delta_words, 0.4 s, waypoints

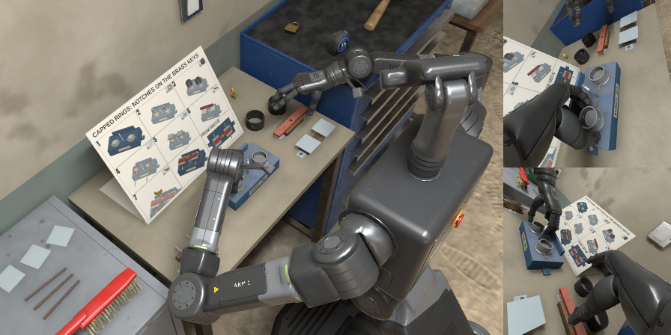R 127 1041 1043, -40 91 -7, -90 -41 -14, 96, tips 15 -12 123, 24 105 124, 6 106 125, -10 40 66, -21 39 60. L -38 1092 821, 0 100 0, -6 0 -100, 55, tips 15 -12 124, 24 -82 126, 6 -81 125, -10 -41 66, -21 -39 59. Base. Camera 1157, 0 78 62, 100 0 0

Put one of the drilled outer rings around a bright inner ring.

R left 5 down 5 away 15 tipaway 1 cw 5 tipright 1 close 15t500510501i500490501m500487500r500500500l500500500 L left 7 up 24 near 7 tipaway 1 open 1t500500500i500500500m500500500r500501500l500500500 B500500500
